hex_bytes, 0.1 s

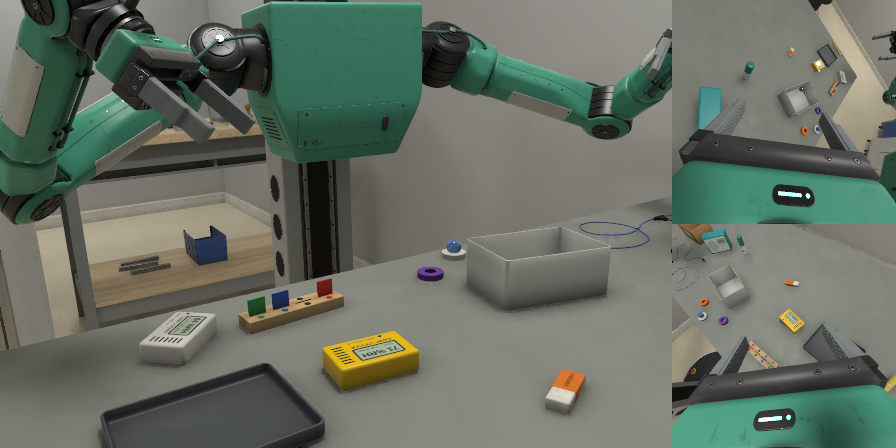R -120 50 598, 74 65 -16, -18 -3 -98, 110. L 525 40 852, -54 59 -60, -84 -38 38, 110. Camera 312, -1 26 97, 100 4 0

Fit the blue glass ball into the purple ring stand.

8037DC8288177FE7EF0007FF8007FE801800800000
